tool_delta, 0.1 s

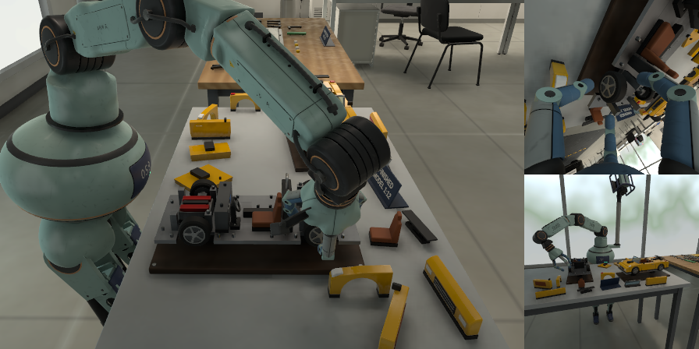R 101 446 610, 0 82 57, 0 -57 82, 76, tips 0 -37 146, 45 22 146, -45 22 146. Base. Camera 550, 0 49 87, 100 0 0

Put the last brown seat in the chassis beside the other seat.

R499516476500500500493t500498500i492499500m508498500 B500500500
